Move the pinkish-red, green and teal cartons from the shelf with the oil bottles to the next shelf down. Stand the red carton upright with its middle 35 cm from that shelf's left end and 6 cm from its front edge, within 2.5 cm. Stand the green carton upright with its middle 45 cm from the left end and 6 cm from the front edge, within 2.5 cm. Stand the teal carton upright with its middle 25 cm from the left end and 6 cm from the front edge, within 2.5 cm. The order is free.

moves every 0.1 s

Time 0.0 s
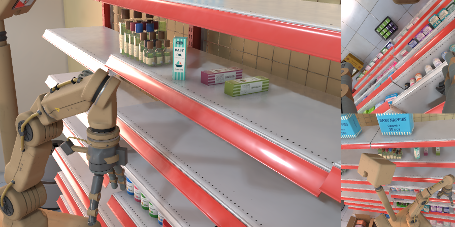C521 R471607416500600500526500597106t500437622i510562623m490562623e433579440

R500500499
R500498499
R501492499e500492500
R501484498e500483500
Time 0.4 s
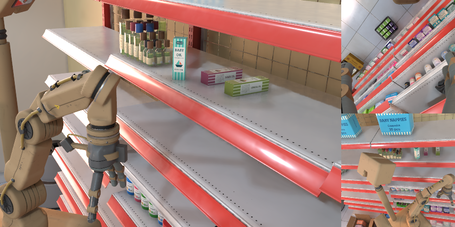C521 R471604416500600500526500597106t500437622i510562623m490562623e434578441

R500477498e501479499
R500473498e500479500
R501474499e499478501
R501476499e500478500
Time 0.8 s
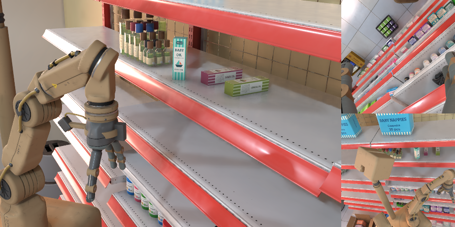C521 R471594416501600499526501596106t500437622i510562623m490562623e434568440

R501477498e500478500
R501477498e500478500
R501477498e500478500
R500482498e500478500
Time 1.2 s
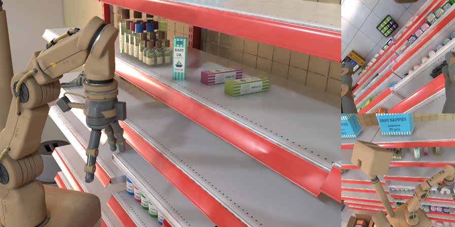C521 R471584416501600499526501596106t500437622i510562623m490562623e434558440

R500490498e499484500
hold
hold
hold
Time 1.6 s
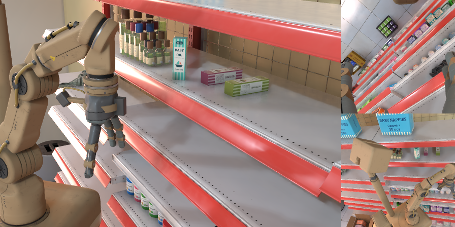C521 R471582416500600500526500597106t500437622i510562623m490562623e433554441

hold
hold
R502500505503503499500t500505500i500495500m500495500
R503500513507506497500t500511500i500489500m500489500
R504500524512511495500t500512500i500489500m500489500
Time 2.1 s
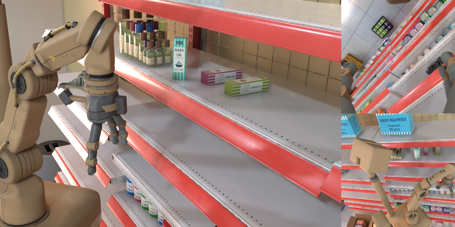C521 R472582420503600507532493594097t500444623i510555624m490555624e433554441

R505500533516516494500t500510499i500490499m500490499
R506498538518518493500t500508499i500490499m500490499
R507496540520518493500t500506500i500496500m500496500
R508494541521519493500t500506500i500495500m500495500
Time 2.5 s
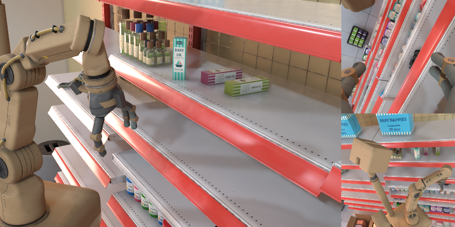C521 R475581438518594530553465577078t500453622i510546623m490546623e425551446

R509493540521519494500t500497500
R510492539521519494500t500500501i500494500m500494500
R510491538522519494500t500499500i500498500m500498500
R510490538522518494500t500502500i500499500m500499500
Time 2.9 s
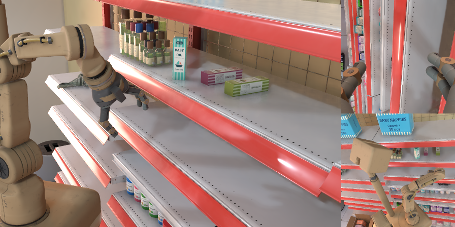C521 R479578456537579549567441545074t500453623i510542623m490542623e416549452

R510489537522518494500t500507500i500496500m500496500
R510488535522518494500t500502500i500501500m500501500
R510488533522518494500t500502500i500501500m500501500
R509487531522518495500
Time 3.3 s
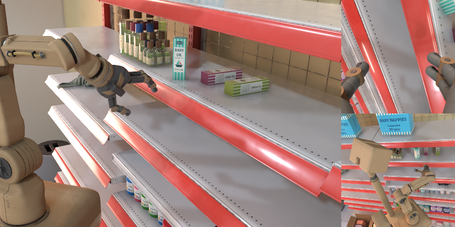C521 R483572472557558559568427505070t500457623i510541623m490541623e404550458

R508487529523518495500
R507487525522517495500
R506488522521516495500
R505488518521514496500
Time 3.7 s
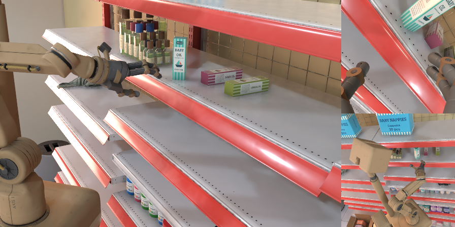C521 R486566484575534557560428465071t500457623i510542623m490542623e393553457

R504489515520513496500
R503489512518512497500
R502490509517512498500
R503490507516511498500
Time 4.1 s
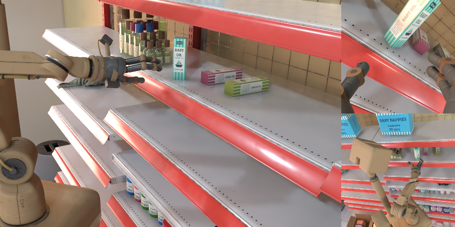C521 R487561489585517550549440437071t500457623i510542623m490542623e388555448

R503490507516511498500
R503491506515511499500
R502491506514511499500
R502491507514511499500
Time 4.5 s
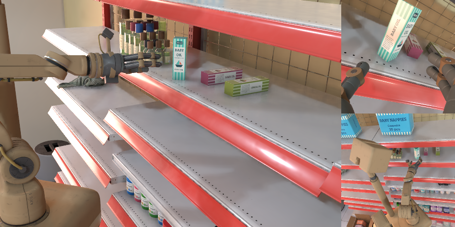C521 R488557493592506538536456418071t500457623i510542623m490542623e392555439

R502491507514511500500
R501492508513511501500
R499493509513512501500
R498493510514513500500
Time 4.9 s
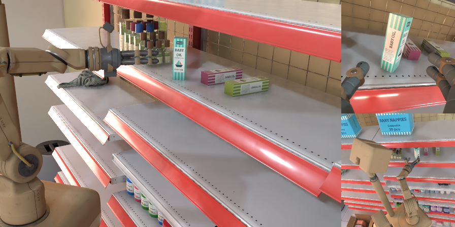C521 R488554497598502522522475406071t500457623i510542623m490542623e403552438

R496494511515514500500
R493495512515515501500
R492495513514515500500
R493496510511511500500
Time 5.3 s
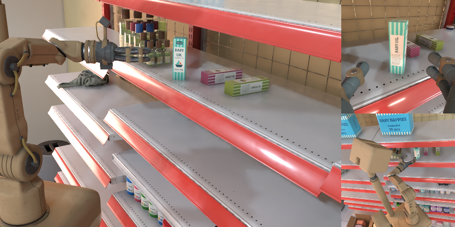C521 R484552503600500501501496400071t500457623i510542623m490542623e412549449

R494498505507507500500
R497499500503504499500
hold
hold
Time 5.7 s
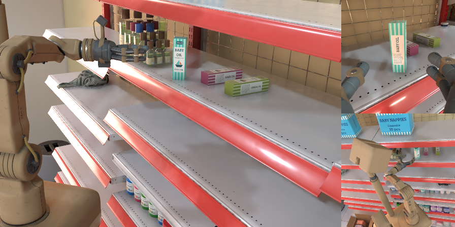C521 R483552504600500496496500400071t500457623i510542623m490542623e413549454

hold
hold
R502500498
R502500497
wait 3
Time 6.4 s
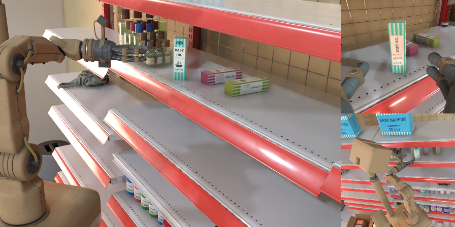C521 R483552504600500496496500400071t500457623i510542623m490542623e413549454

R510502498500501499500t500504500i500495500m500495500
R520504498500502497500
R531507498500502496500t500504500i500495500m500495500
R539509497500502496500t500503500i500495500m500495500
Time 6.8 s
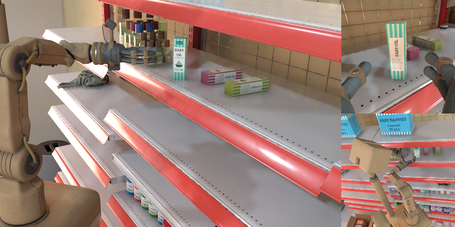C521 R491553504600496494494500400063t500460623i510538623m490538623e415549457

R538506496i500495500m500495500
R533503495500501499500i500495500m500495500
R523501496t500502500i500495500m500495500
R514501497t500503500i500495500m500495500
